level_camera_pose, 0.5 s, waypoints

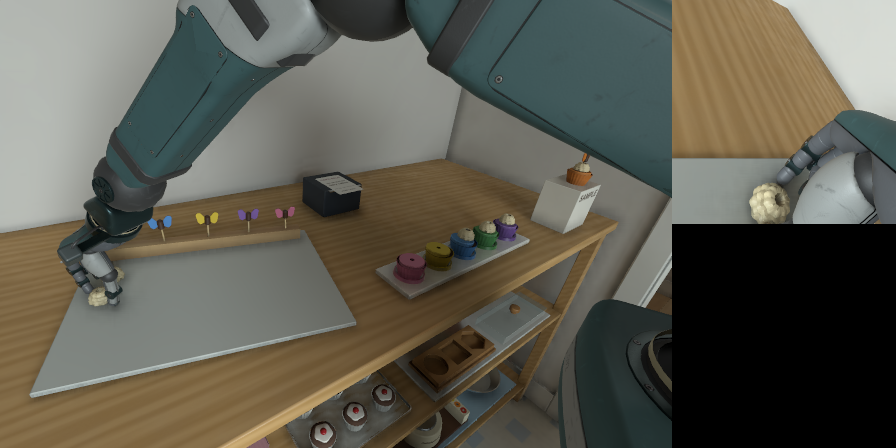R -347 370 419, 0 100 0, -91 0 40, 26, tips 15 18 124, 15 75 126, 6 43 74. Base. Camera 1213, 3 47 88, 100 -7 0
R413592355500600500409500540026t500500500i500500500m500500500 B500500500

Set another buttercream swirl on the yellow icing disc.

R413592355500600500409500540012t500507500i500488500m500500499
